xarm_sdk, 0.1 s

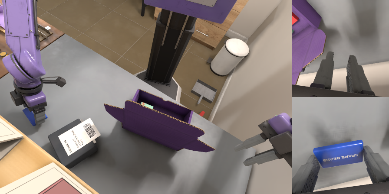R 625 -429 64, 32 -20 -92, 54 84 1, 79. L 630 221 241, 30 -35 -89, 79 61 3, 26. Base. Camera 748 -55 618, -47 -1 -88, -23 97 12
right.set_servo_cartesian([624.8, -429.0, 63.8, 179.4, 22.4, 146.8])
right.set_gripper_position(710)
left.set_servo_cartesian([629.6, 220.6, 241.1, 178.0, 27.4, 127.0])
left.set_gripper_position(234)
base.move(0.0, 0.0, 0.0)

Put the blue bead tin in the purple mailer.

right.set_servo_cartesian([596.5, -375.8, 82.5, 179.6, 21.8, 160.1])
right.set_gripper_position(620)
left.set_servo_cartesian([629.8, 220.8, 240.9, 178.0, 27.4, 127.0])
